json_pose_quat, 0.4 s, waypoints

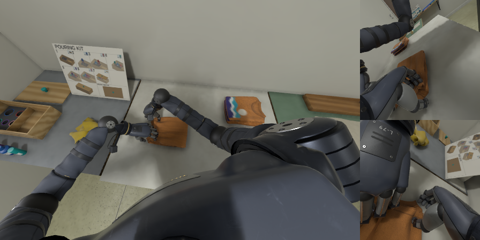R 502 -44 20, -12 -12 -98, 68 72 -17, 40, tips 15 20 124, 21 75 125, 4 75 125, -13 72 122, -28 74 109. L 393 24 19, -4 -12 -99, 29 95 -13, 42, tips 15 -18 124, 21 -76 125, 4 -76 125, -13 -73 122, -28 -75 109. Base. Head -25 60. Camera 110 -28 639, 45 -21 -87, -42 -91 0
{"right": {"position": [0.502, -0.044, 0.020], "rotation": [0.033, -0.368, -0.926, 0.080], "gripper": 0.040, "thumb": [0.015, 0.020, 0.124], "index": [0.021, 0.075, 0.125], "middle": [0.004, 0.075, 0.125], "ring": [-0.013, 0.072, 0.122], "little": [-0.028, 0.074, 0.109]}, "left": {"position": [0.393, 0.024, 0.019], "rotation": [0.012, -0.148, -0.987, 0.064], "gripper": 0.042, "thumb": [0.015, -0.018, 0.124], "index": [0.021, -0.076, 0.125], "middle": [0.004, -0.076, 0.125], "ring": [-0.013, -0.073, 0.122], "little": [-0.028, -0.075, 0.109]}, "base": [0.000, 0.000, 0.000], "head": [-0.437, 1.049]}

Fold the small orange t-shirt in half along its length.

{"right": {"position": [0.498, -0.048, 0.019], "rotation": [0.041, -0.367, -0.924, 0.102], "gripper": 0.032, "thumb": [0.015, 0.024, 0.124], "index": [0.021, 0.071, 0.125], "middle": [0.004, 0.071, 0.125], "ring": [-0.013, 0.069, 0.122], "little": [-0.028, 0.071, 0.109]}, "left": {"position": [0.391, 0.019, 0.018], "rotation": [0.013, -0.148, -0.986, 0.080], "gripper": 0.029, "thumb": [0.015, -0.025, 0.124], "index": [0.021, -0.068, 0.125], "middle": [0.004, -0.067, 0.125], "ring": [-0.013, -0.066, 0.122], "little": [-0.028, -0.068, 0.109]}, "base": [0.000, 0.000, 0.001]}
